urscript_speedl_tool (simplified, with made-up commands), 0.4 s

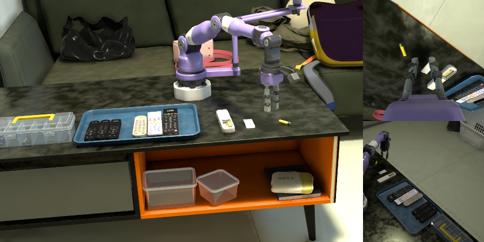R 250 591 1493, -1 100 0, -78 0 -63, 25. Camera 675, -2 39 92, 100 6 0

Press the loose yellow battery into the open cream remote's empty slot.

speedl(in_tool([0.031, -0.150, 0.081, -0.02, -0.01, -0.21]), a=5)
rq_move(180)
